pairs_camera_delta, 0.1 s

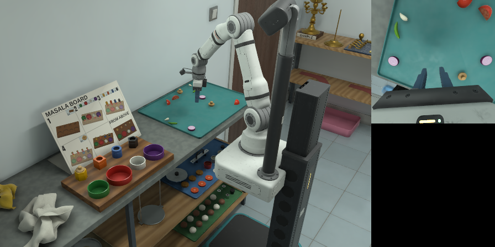R 63 -136 2031, -3 86 52, 11 -51 85, 32. Base. Camera 1043, 1 -86 -52

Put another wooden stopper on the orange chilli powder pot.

position x=+43 y=-21 z=+49 rotation rx=+0.0 ry=+0.5 rz=-0.8
